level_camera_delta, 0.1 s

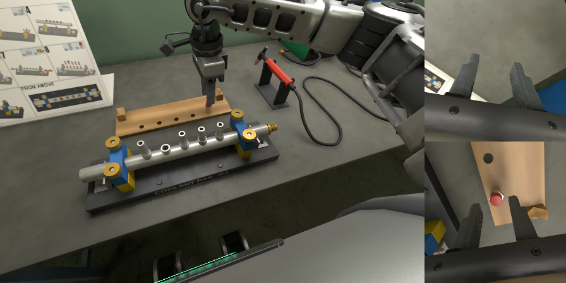R -11 309 387, 1 100 0, -30 0 95, 35. L -412 168 134, -8 99 6, -62 -1 -79, 41. Base. Head -17 54. Camera 385, 0 80 59, 100 0 0

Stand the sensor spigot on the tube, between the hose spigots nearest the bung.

R500508501 L500500500 B500500500 E500500
